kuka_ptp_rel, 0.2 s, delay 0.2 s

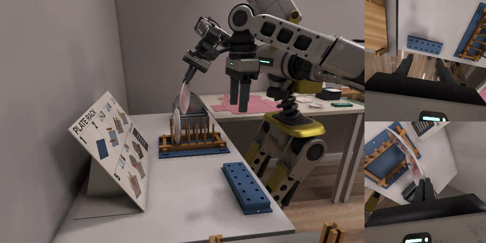R joints 124 20 -105 110 -89 89 23, 438 -72 282, 45 -23 -86, 77 -39 51, 3. L joints 98 70 -72 110 -79 112 38, 378 331 283, 1 0 -100, -8 -100 0, 61. Torso joints 402. Base. Camera 627 855 447, -16 -92 -35, -98 19 -3

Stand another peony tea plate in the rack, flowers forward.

R: PTP_REL {A1 -1.56, A2 -0.96, A3 1.25, A4 -1.25, A5 -2.15, A6 -3.98, A7 -8.51}
R: GRIP(0.4)
L: PTP_REL {A1 -0.01, A2 -0.04, A3 -0.02, A4 -0.06, A5 -0.02, A6 -0.01, A7 -0.02}
